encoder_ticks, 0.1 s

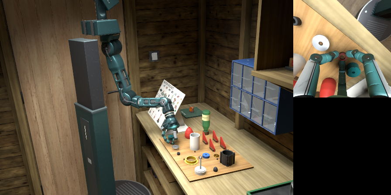R joints 68 11 87 -26 -66 -137, 194 -404 828, 0 -1 -100, 30 96 -1, 23, tips 0 -19 153, 18 10 152, -17 10 153. Torso joints 754. Base. Camera -850 -1470 1627, 60 74 -32, 76 -64 -5
2822,2169,3036,1747,1293,491,23,0,-19,153,18,10,152,-17,10,153,754,0,0,2048

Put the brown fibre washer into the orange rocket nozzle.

2822,2169,3036,1747,1293,492,6,0,-15,153,15,9,152,-13,8,153,754,0,0,2048
